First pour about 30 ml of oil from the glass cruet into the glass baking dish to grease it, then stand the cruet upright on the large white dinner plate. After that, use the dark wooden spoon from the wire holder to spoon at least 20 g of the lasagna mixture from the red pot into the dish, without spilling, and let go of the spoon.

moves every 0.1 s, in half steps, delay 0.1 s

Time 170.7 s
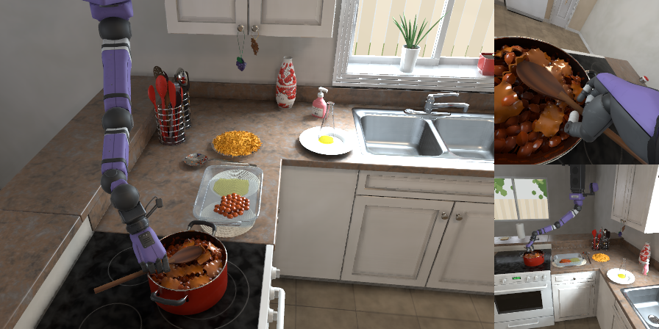C533 R434726463504600507557503418008t518529604i518567605m506536587r491532579l482532570e392656557

hold
hold
hold
hold
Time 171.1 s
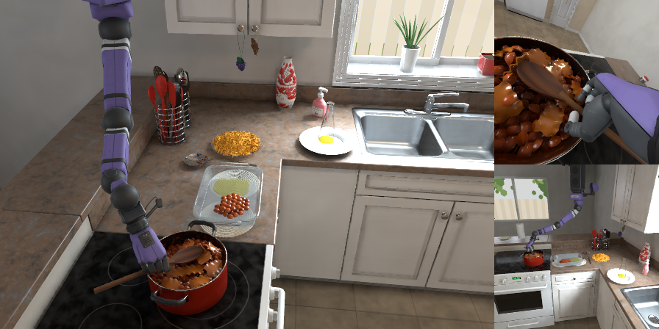C533 R434726463504600507557503418008t518529604i518567605m506536587r491532579l482532570e392656557

hold
hold
hold
hold
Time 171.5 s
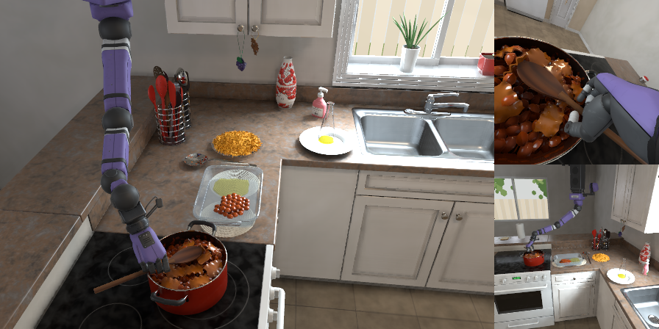C533 R434726463504600507557503418008t518529604i518567605m506536587r491532579l482532570e392656557

hold
hold
hold
hold
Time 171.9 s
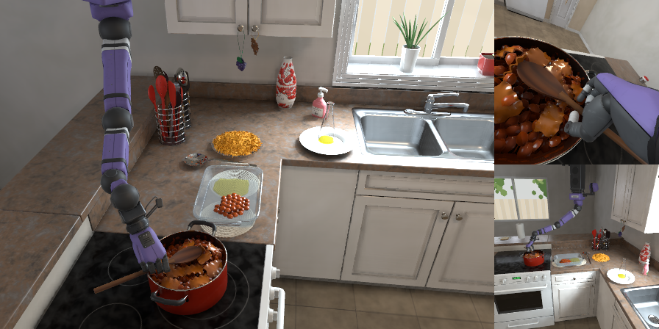C533 R434726463504600507557503418008t518529604i518567605m506536587r491532579l482532570e392656557

hold
hold
hold
hold
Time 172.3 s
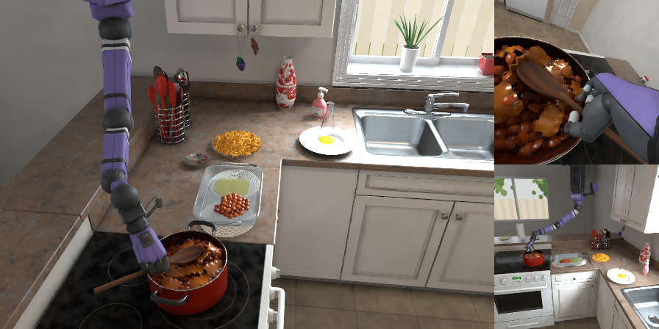C533 R434726463504600507557503418008t518529604i518567605m506536587r491532579l482532570e392656557

hold
hold
hold
hold
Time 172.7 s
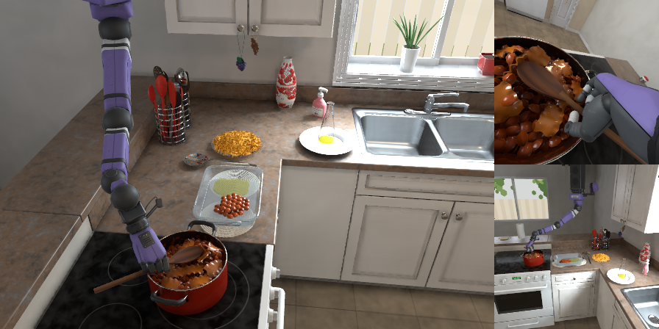C533 R434726463504600507557503418008t518529604i518567605m506536587r491532579l482532570e392656557

hold
hold
hold
hold
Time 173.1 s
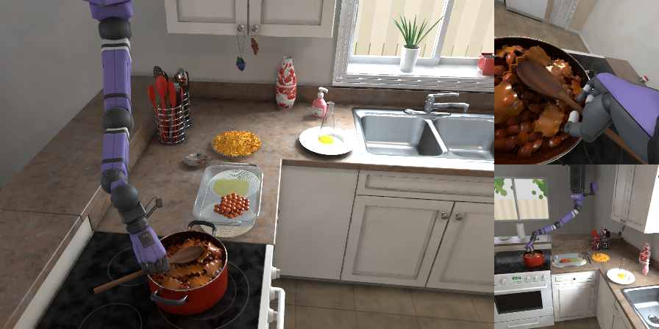C533 R434726463504600507557503418008t518529604i518567605m506536587r491532579l482532570e392656557

hold
hold
hold
hold
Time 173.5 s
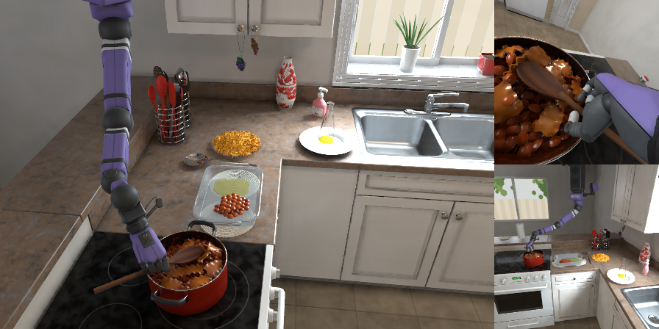C533 R434726463504600507557503418008t518529604i518567605m506536587r491532579l482532570e392656557

hold
hold
hold
hold
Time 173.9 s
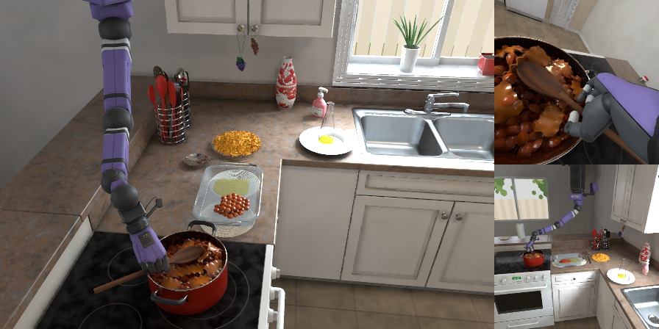C533 R434726463504600507557503418008t518529604i518567605m506536587r491532579l482532570e392656557

hold
hold
hold
hold
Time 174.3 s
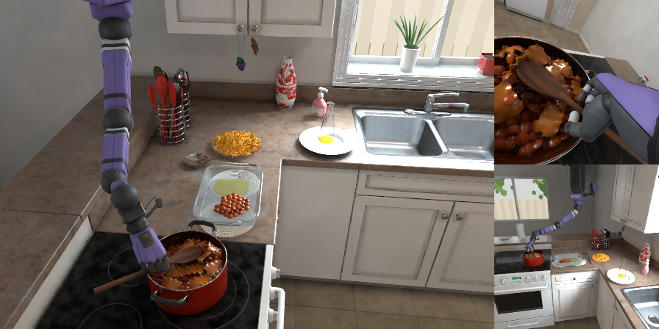C533 R434726463504600507557503418008t518529604i518567605m506536587r491532579l482532570e392656557

hold
hold
hold
hold
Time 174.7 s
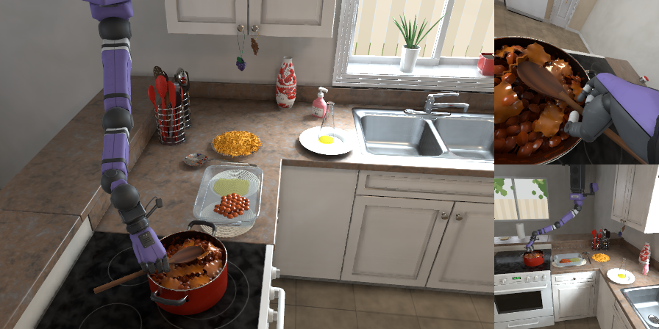C533 R434726463504600507557503418008t518529604i518567605m506536587r491532579l482532570e392656557

hold
hold
hold
hold
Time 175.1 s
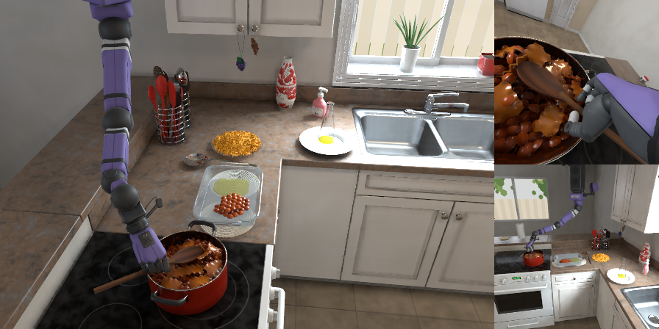C533 R434726463504600507557503418008t518529604i518567605m506536587r491532579l482532570e392656557

hold
R500502500500504502500
R500504500499506506500
R502508500498508508500
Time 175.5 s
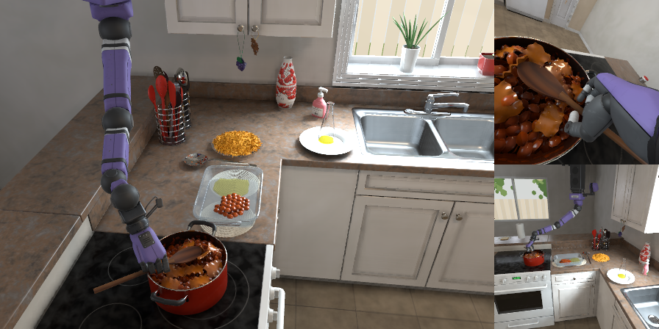C533 R434726463504600507556504417008t518529604i518567605m506536587r491532579l482532570e392656558

R502506500498508508500
R502504500498508508500
R500504502499508506500
hold
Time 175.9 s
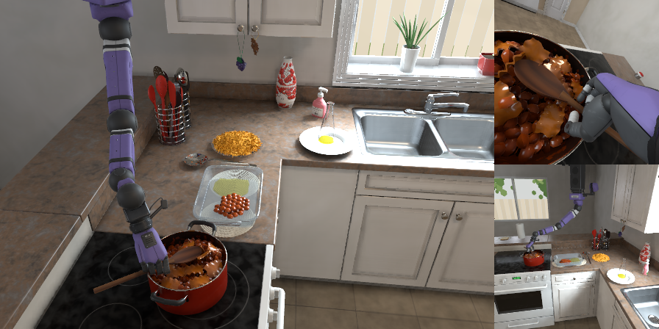C533 R434727463499600505551505414008t518529604i518567605m506536587r491532579l482532570e395660560

R500502500500502502500
hold
hold
hold
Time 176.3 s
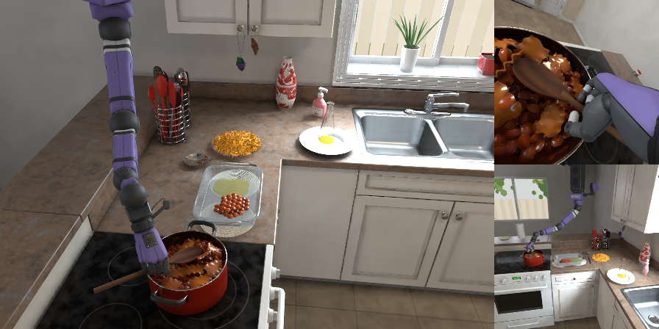C533 R434728463498600505549506413008t518529604i518567605m506536587r491532579l482532570e396661561

hold
hold
hold
Rt500505500i500495499
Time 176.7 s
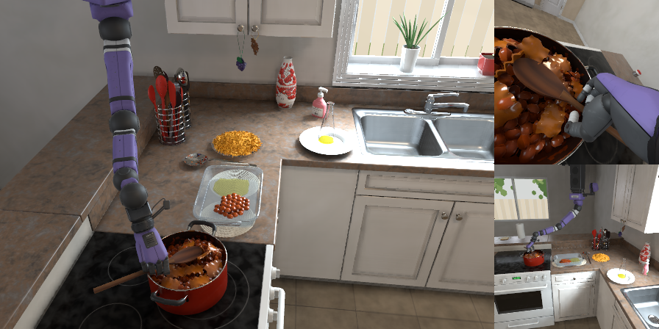C533 R434728463497600505549506413008t518529604i518567605m506536587r491532579l482532570e396661561

hold
Ri501495499
Ri501495499
Rt500501500i501495499
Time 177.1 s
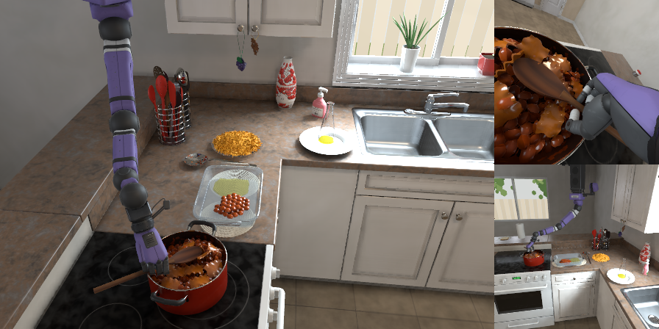C533 R434728463497600505549506413001t518533604i518562604m506536587r491532579l482532570e396661561

Rt500502500i500496499
Rt500503500i501496499
Rt500504500i499500500
Rt500505497i501494497m500499498r500499498l500500499
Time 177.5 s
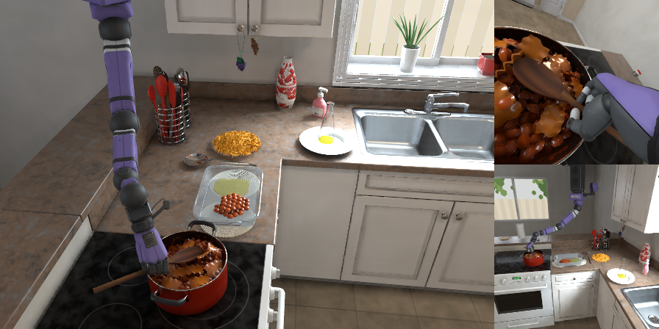C533 R434728463497600505549506413000t518535604i519558604m506536587r491532579l482532570e396661561

Rt501513491i502487491m500498496r500499496l501500497
Rt502518487i504482486m500498496r500499496l502499496
Rm500498496r500499496l502499496
Rt503519488i503482487m501498496r500499496l502499496
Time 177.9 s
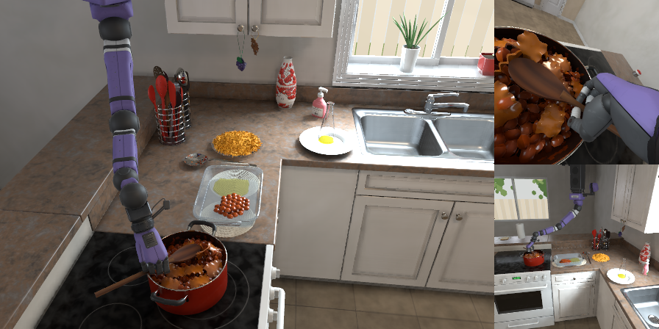C533 R434728463497600505549506413000t517537603i520556603m506535584r492531576l483531567e396661561

Rm501499496r500499496l501499496
Rt502518488i503486489m500499496r500499496l501499496
Rm500499496r500499496l501500497
Rm500499496r500499496l501500497
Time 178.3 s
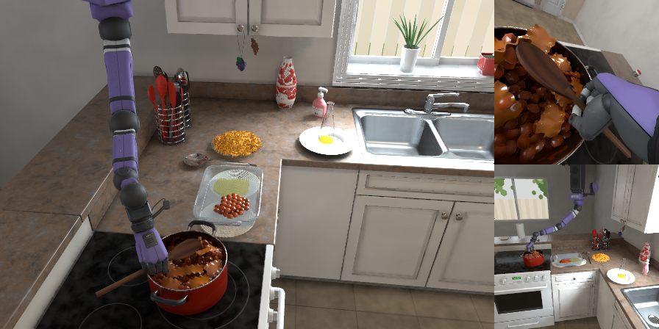C533 R434728463497600505549506413000t518542602i520550601m507533576r492530572l484530562e396661561

Rt503518487m500500497r500499496
Ri504485487m500500497r500499496l500500498
Rr500500496l500501499
Rr500500496l500501499
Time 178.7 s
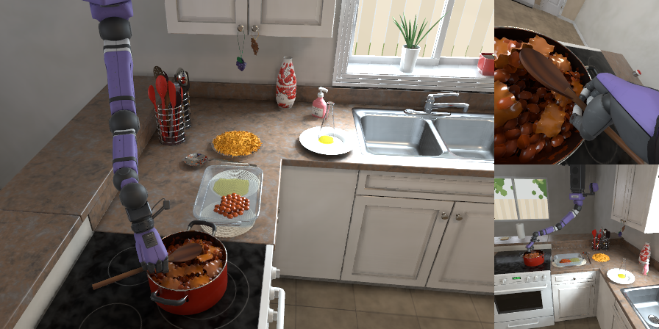C533 R434728463497600505549506413000t517543602i520551602m507532571r492528568l484530558e396661561

Rl500501499
Rr500500497
hold
hold
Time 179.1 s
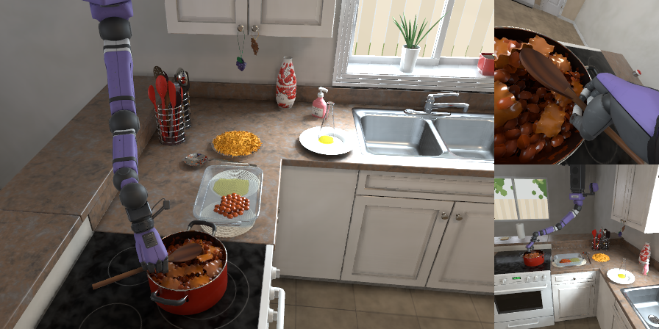C533 R434728463497600505549506413000t517543602i520551602m507532570r492528565l483531556e396661561

hold
hold
hold
hold
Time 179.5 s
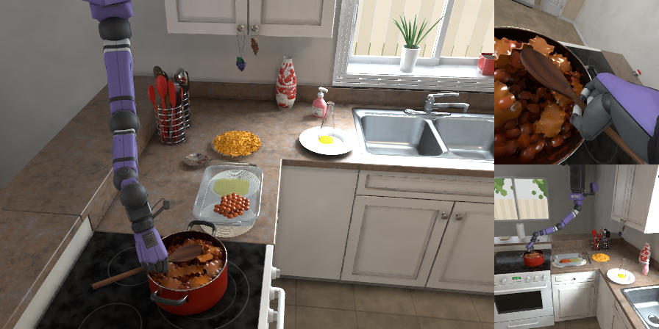C533 R434728463497600505549506413000t517543602i520551602m507532570r492528564l483531556e396661561

hold
hold
hold
hold
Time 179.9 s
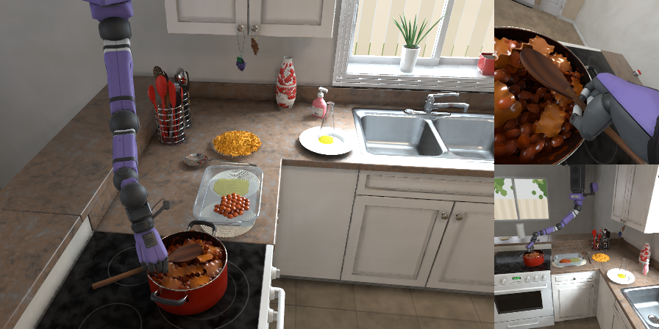C533 R434728463497600505549506413000t517543602i520551602m507532570r492528564l483531556e396661561

hold
hold
hold
hold
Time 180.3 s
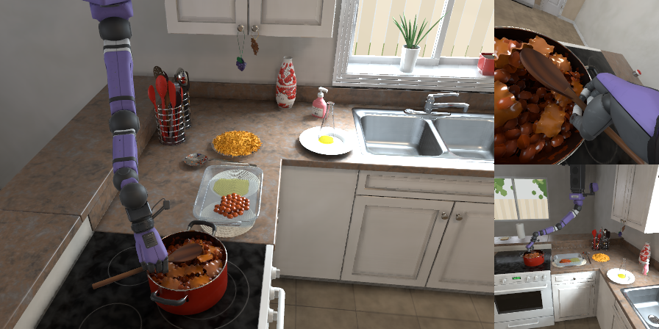C533 R434728463497600505549506413000t517543602i520551602m507532570r492528564l483531556e396661561

hold
hold
hold
Rt503512492i503491492m500501503r500501502l500500502
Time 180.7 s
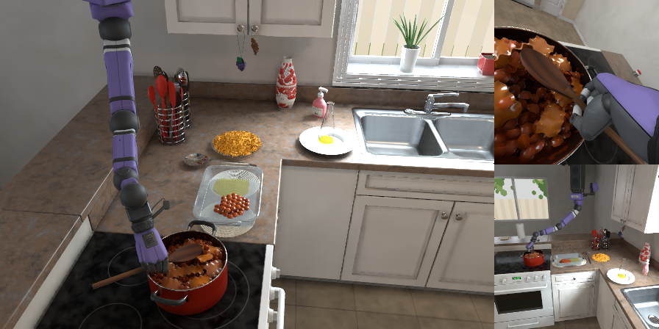C533 R434728463497600505549506413000t517543602i520551602m507532570r492528564l483531556e396661561

Rt501499499i500504500m500501506r499501506l500500508
Rt501489501i498515503m499503514r499502511l499501512
Rt500488502i498516504m499502509l499501507
Rt500488502i498511503m500502507r500502506
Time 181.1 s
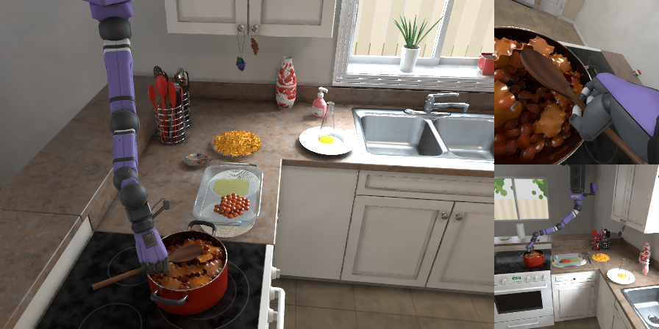C533 R434728463497600505549506413000t518539603i520556602m507533577r492530571l483531563e396661561

Rt500493501m500502504r500501503l500501502
Rt500497500l500501505
Rm500501503
hold
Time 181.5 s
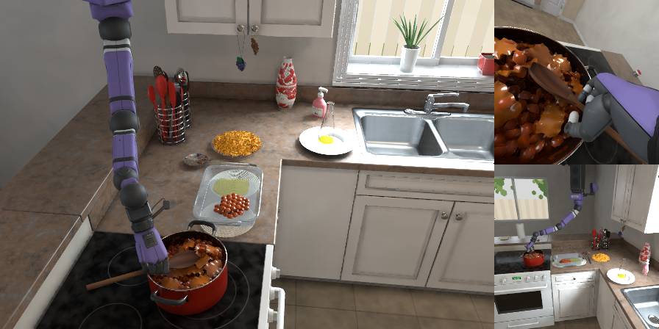C533 R434728463497600505549506413009t518528604i518567605m506536585r491531577l482532568e396661561

hold
hold
hold
R500498500
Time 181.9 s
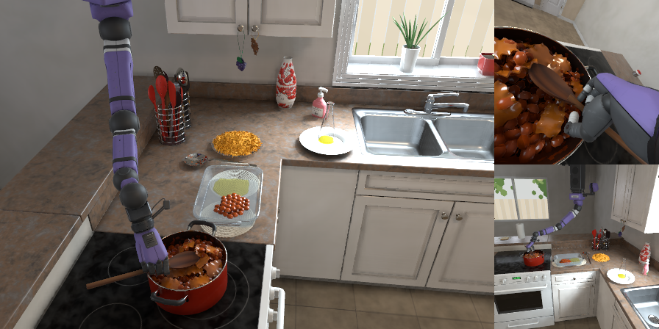C533 R434728463497600505549506413009t517528604i518567605m507536587r491531578l482532570e396661561

R500496500
R500494500
R500494500
R500494500
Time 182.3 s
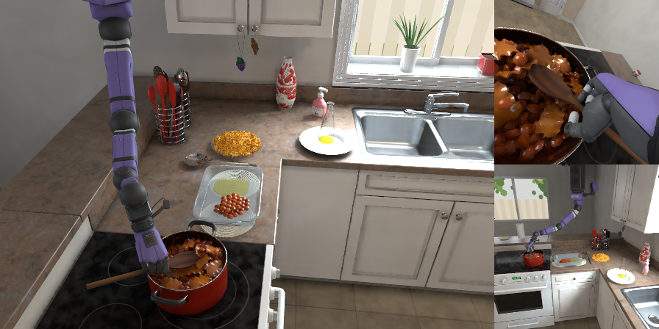C533 R434727463497600505549506413009t517528604i518567605m507536587r491531578l482532570e396661562

hold
hold
hold
hold
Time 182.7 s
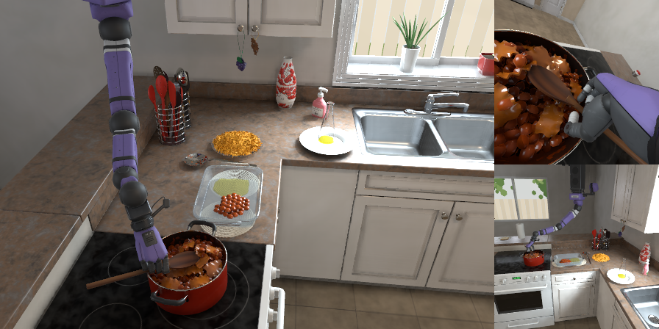C533 R434726463497600505549506413009t517528604i518567605m507536587r491531578l482532570e396661562

hold
hold
hold
hold
